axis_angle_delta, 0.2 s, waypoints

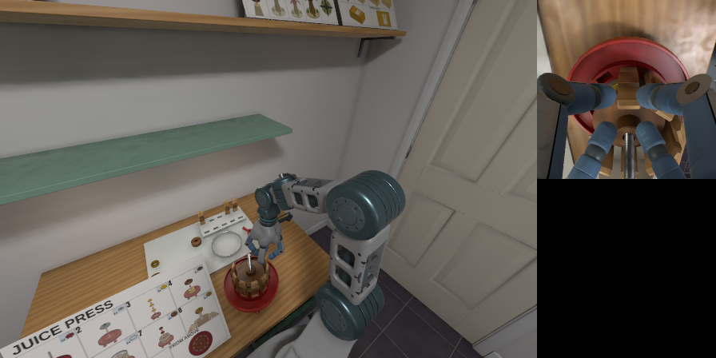R 386 -112 164, 0 10 -99, -71 70 7, 34, tips 0 -27 157, 26 0 157, 0 27 157, -27 0 157. Base. Camera 14 114 781, 69 -46 -55, -55 -83 0

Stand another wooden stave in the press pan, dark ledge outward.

position: 1.8 -0.6 1.0; rotation: 0.00 0.00 -1.00 3.5; gripper: 3.5; thumb: 0.0 -0.1 0.0; index: 0.1 0.0 0.0; middle: 0.0 0.0 0.0; ring: 0.0 0.0 0.0
base: 0.0 0.0 0.0
